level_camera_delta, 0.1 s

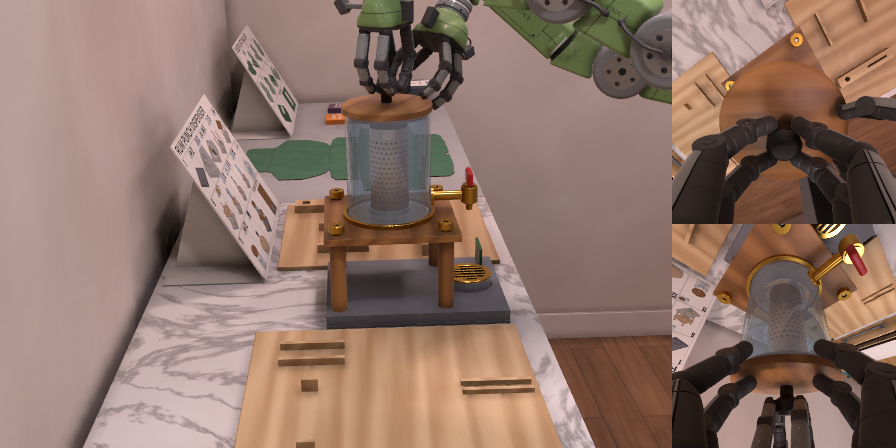R 118 346 1544, -44 78 -44, 70 0 -71, 55, tips 19 -36 146, 18 35 146, -18 36 146, -18 -35 146. L 68 318 1492, 0 100 0, 57 0 82, 11, tips 18 14 146, 18 -14 146, -18 -13 146, -18 14 146. Base. Camera 697, -1 35 94, 100 4 0

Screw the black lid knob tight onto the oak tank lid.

R500504500501500499501t500500500i500500500m500501501r500500501 L500501500500551500489t500497499i500505498m500505499r500495498 B500500500
